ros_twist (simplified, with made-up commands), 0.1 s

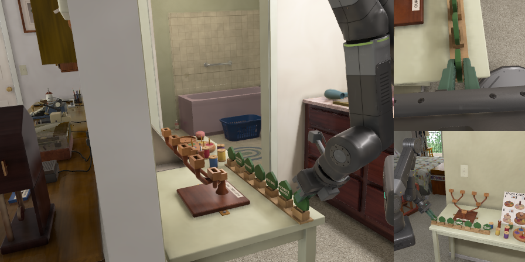R 351 107 66, 48 -45 -75, -68 -73 1, 12. Base. Camera 220 863 448, 47 -84 -26, -88 -47 -7

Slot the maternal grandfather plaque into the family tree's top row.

twist: {linear: {x: 0.000, y: 0.000, z: 0.000}, angular: {x: 0.00, y: 0.00, z: 0.00}}
gripper: {position: 0.000}
cmd_vel: {linear: {x: 0.000, y: 0.000}, angular: {z: 0.00}}
